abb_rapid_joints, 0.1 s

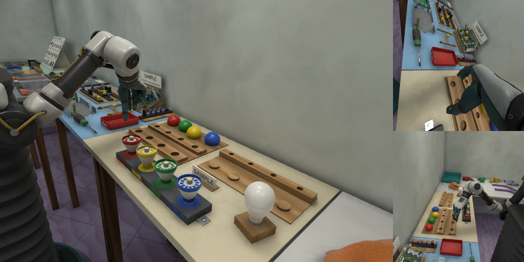R joints 15 0 118 31 -104 -35, 444 -142 113, -1 3 -100, 63 77 2, 83, tips 15 -3 124, 24 96 125, 7 95 125, -10 40 66, -22 39 59. Torso joints 374. Base. Camera 96 -854 372, 63 67 -39, 74 -67 4
MoveAbsJ [15.0,0.4,117.8,30.7,-104.1,-35.1], vmax, fine, tool0;
g_MoveTo 83.0;
Set_thumb [14.7,-2.9,124.2];
Set_index [23.6,95.6,125.4];
Set_middle [6.5,94.8,124.9];
Set_ring [-10.0,40.1,65.7];
Set_little [-21.8,39.4,59.2];
Set_torso [374.2];
Set_base [0.0,0.0,0.0];

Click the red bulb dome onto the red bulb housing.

MoveAbsJ [19.6,-2.1,110.1,25.8,-100.6,-35.9], vmax, fine, tool0;
g_MoveTo 76.8;
Set_thumb [14.7,3.1,125.2];
Set_index [23.6,92.6,125.4];
Set_middle [6.5,91.8,124.9];
Set_ring [-10.0,40.1,65.5];
Set_little [-21.6,39.4,59.2];
